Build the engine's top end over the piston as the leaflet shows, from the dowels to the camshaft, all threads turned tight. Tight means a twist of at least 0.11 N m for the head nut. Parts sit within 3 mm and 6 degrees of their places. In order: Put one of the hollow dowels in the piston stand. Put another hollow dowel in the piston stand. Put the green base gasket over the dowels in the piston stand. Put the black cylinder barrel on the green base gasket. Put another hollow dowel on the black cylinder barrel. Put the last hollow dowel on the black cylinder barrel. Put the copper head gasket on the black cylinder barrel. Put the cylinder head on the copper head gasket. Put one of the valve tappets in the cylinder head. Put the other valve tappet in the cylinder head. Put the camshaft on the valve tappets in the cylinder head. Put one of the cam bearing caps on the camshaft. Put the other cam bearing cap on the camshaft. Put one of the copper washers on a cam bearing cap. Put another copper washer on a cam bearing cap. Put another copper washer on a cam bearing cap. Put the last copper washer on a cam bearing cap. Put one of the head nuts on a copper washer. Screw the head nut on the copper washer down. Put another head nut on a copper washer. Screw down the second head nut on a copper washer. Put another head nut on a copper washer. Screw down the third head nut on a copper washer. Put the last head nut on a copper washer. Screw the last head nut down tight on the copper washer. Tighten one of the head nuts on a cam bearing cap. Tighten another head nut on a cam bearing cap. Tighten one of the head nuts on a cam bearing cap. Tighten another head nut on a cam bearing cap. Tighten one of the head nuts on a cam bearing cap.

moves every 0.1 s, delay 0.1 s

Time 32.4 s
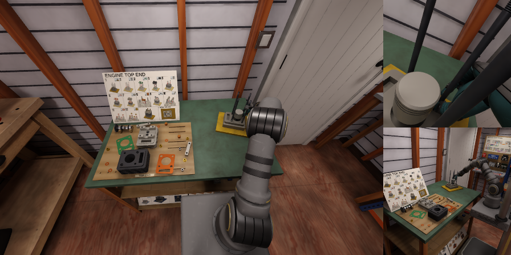C550 R576643402468594513525495597005t512528604i513554605m506538555e548567312

Rt500496500
Rm500498504
R500499500m500499504
R500495500m499500502
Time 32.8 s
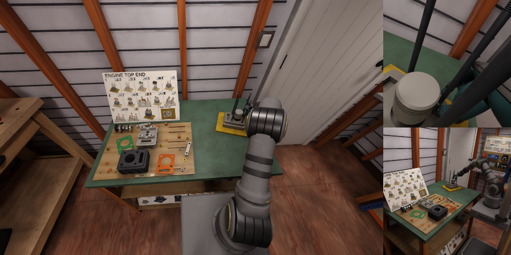C550 R576643402468594513525495597009t512524604i513555605m506536558e548567312

R500490500m499500502
R500485500m500500502
R501481500t500499500m500500502
R501474500m500500502
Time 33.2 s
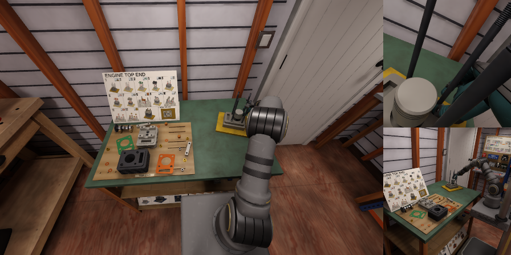C550 R576640402468594513525495597009t512524604i513556605m505536561e547566311

R500467500
R500463500
R500463500
R501469500
